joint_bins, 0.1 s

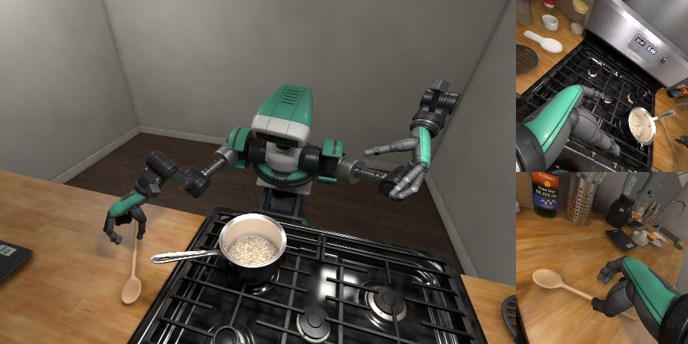R joints 104 17 -21 66 0 -109 55, 744 -314 76, 24 5 -97, 54 -83 9, 37, tips 15 21 124, 23 73 125, 6 72 125, -10 40 66, -21 40 59. L joints 128 48 -27 78 79 -115 91, 554 297 290, 27 -80 -53, -76 -52 39, 96, tips 15 12 123, 21 -106 124, 4 -106 125, -13 -107 122, -28 -104 102. Torso joints 63. Camera 1096 149 627, -79 -22 -58, -27 96 1

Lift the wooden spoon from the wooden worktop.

132 124 125 116 127 130 126 96 128 128 128 128 128 128 128 128 128 128 128 128 128 128 128 128 128 128 128 128 128 128 255 128 128 128 128 128 128 128 128 128 128 128 128 128 128 128 128
